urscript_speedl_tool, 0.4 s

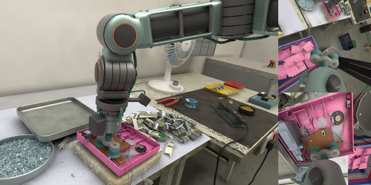R -39 294 381, -1 100 -1, 73 0 -68, 0. L -67 49 -32, 20 83 53, 96 -26 5, 40. Camera 338, 4 34 94, 99 -13 0

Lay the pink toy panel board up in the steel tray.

speedl(in_tool([0.001, -0.018, -0.103, 0.00, 0.00, 0.00]), a=5) # right
rq_move(255) # right
speedl(in_tool([0.000, 0.000, 0.000, 0.00, 0.00, 0.00]), a=5) # left
rq_move(0) # left
